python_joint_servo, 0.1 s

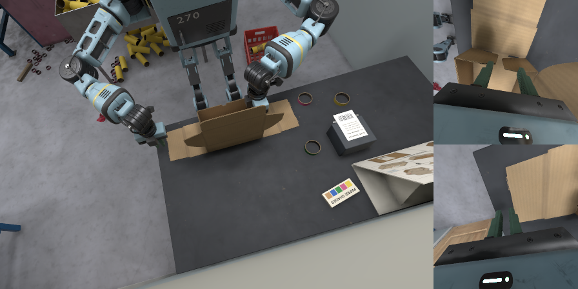R joints 89 51 -76 95 75 -86 44, 512 -308 855, 0 1 -100, 3 100 1, 15. L joints 99 27 -87 93 75 -86 -25, 522 103 887, 7 -1 -100, 100 -2 7, 52. Torso joints 443. Base. Camera 985 -79 1692, -43 -1 -90, 25 96 -12
right.servo_j([1.547, 0.895, -1.335, 1.653, 1.312, -1.493, 0.765])
right.gripper.move(0.015)
left.servo_j([1.735, 0.465, -1.513, 1.615, 1.310, -1.493, -0.440])
left.gripper.move(0.052)
torso.move(0.443)
base.move(0.000, 0.000, 0.000)

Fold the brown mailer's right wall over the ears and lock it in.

right.servo_j([1.489, 0.879, -1.348, 1.604, 1.271, -1.429, 0.741])
right.gripper.move(0.012)
left.servo_j([1.723, 0.463, -1.523, 1.609, 1.296, -1.482, -0.440])
left.gripper.move(0.053)
